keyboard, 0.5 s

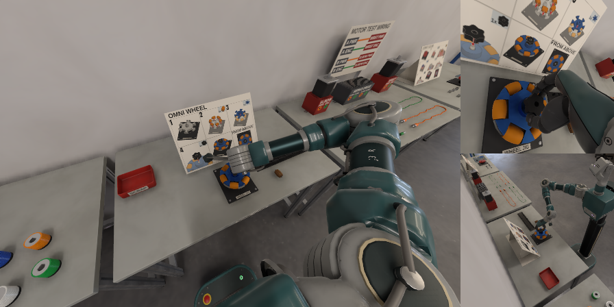R 20 543 383, 0 100 0, 6 0 100, 36, tips 15 22 124, 24 72 125, 6 73 125, -10 43 56, -22 42 51. Base. Head -26 49. Camera 648, 0 76 65, 100 0 0

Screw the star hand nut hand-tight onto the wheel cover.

> a1 f1 w1 e57 x15
